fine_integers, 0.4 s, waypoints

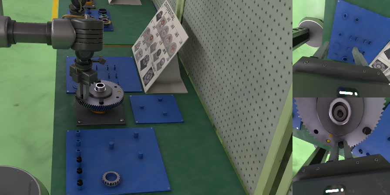R 445 -80 103, 0 0 -100, 66 -75 0, 16. L 431 300 160, 0 0 -100, 100 4 0, 75. Base. Camera 396 -1419 987, 19 81 -55, 98 -17 9
44502,-8034,10262,29374,11139,19,1592,43088,30040,16047,-21722,-22677,37,7458,0,0,0

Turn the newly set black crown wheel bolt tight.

44502,-8024,10276,29717,10170,19,2692,43083,30013,16074,-21720,-22679,33,7458,-4,-1,1
